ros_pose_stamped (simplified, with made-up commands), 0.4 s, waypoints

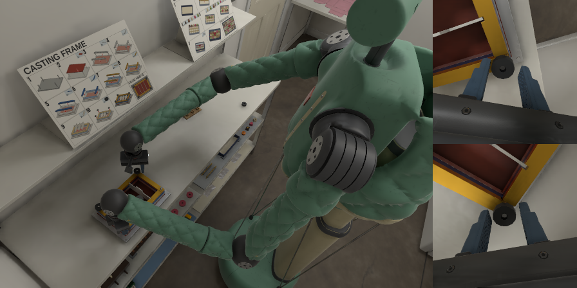R 737 116 899, 0 -1 -100, 89 45 0, 39. L 667 372 902, -1 -1 -100, -68 74 0, 39. Base. Camera 308 741 2027, 10 -62 -78, -95 -29 12
right_pose: {position: {x: 0.7370, y: 0.1162, z: 0.8990}, orientation: {x: 0.525, y: 0.851, z: -0.002, w: 0.002}}
right_gripper: {position: 0.0392}
left_pose: {position: {x: 0.6670, y: 0.3715, z: 0.9017}, orientation: {x: 0.363, y: -0.932, z: 0.003, w: 0.004}}
left_gripper: {position: 0.0392}
base: {forward: 0.0000, left: 0.0000, turn_left: 0.000}

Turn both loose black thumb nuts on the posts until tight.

right_pose: {position: {x: 0.7371, y: 0.1165, z: 0.8991}, orientation: {x: 0.100, y: 0.995, z: 0.000, w: 0.000}}
left_pose: {position: {x: 0.6683, y: 0.3703, z: 0.9016}, orientation: {x: 0.731, y: -0.682, z: -0.001, w: 0.001}}
base: {forward: 0.0001, left: 0.0000, turn_left: 0.000}
